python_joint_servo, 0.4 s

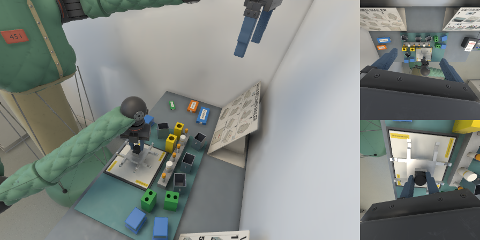R joints 41 17 -55 111 -133 116 127, 640 46 124, 0 -1 -100, 85 52 0, 30. L joints 105 29 -81 72 98 -109 46, 912 158 609, 0 0 -100, 0 -100 0, 110. Torso joints 753. Base. Camera 1001 -278 740, -35 64 -68, 82 56 11
right.servo_j([0.724, 0.296, -0.960, 1.929, -2.317, 2.025, 2.211])
right.gripper.move(0.030)
left.servo_j([1.832, 0.501, -1.408, 1.264, 1.703, -1.902, 0.803])
left.gripper.move(0.110)
torso.move(0.753)
base.move(0.000, 0.000, 0.000)

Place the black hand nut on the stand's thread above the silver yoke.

right.servo_j([0.769, 0.325, -1.015, 1.925, -2.263, 1.975, 2.590])
right.gripper.move(0.022)
left.servo_j([1.832, 0.501, -1.408, 1.262, 1.703, -1.902, 0.802])
